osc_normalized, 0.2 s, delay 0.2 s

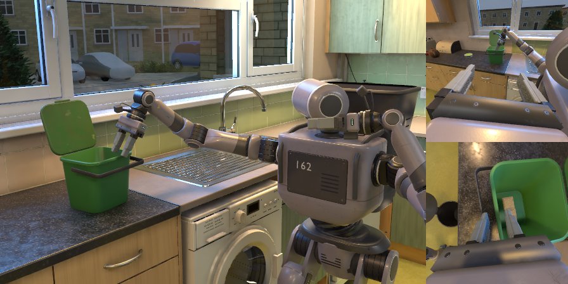R 512 -573 205, 48 -11 -87, 15 -97 21, 36. L 303 83 344, 30 -95 -10, -94 -27 -20, 94. Camera 1486 739 586, -73 -65 -21, -66 75 -1

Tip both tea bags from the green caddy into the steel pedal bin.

[0.075, -0.012, -0.125, 0.005, -0.005, 0.000, 0.23, 0.000, 0.000, 0.000, 0.000, 0.000, 0.000, -1.00]
